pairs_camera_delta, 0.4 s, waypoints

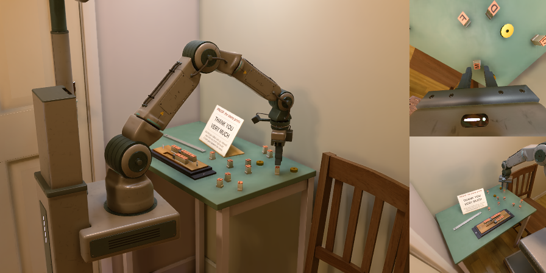R 263 83 2076, 0 94 34, 24 -33 91, 28. Base. Camera 843, 0 -94 -34

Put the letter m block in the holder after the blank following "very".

position x=+1 y=+25 z=+8 rotation rx=+0.0 ry=-0.7 rz=-0.3 | base forward=+0 left=+0 turn_left=+0.0
